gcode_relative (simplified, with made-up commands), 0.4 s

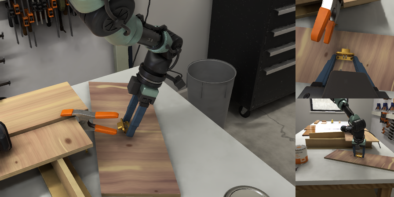R 351 272 709, -34 18 -92, 46 89 0, 50. Camera -71 -347 1295, 51 65 -56, 78 -62 -1

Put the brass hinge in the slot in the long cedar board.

G91 G1 X-5.4 Y2.7 Z-3.3 A-4.7 B-7.9 C0.1 S39.9
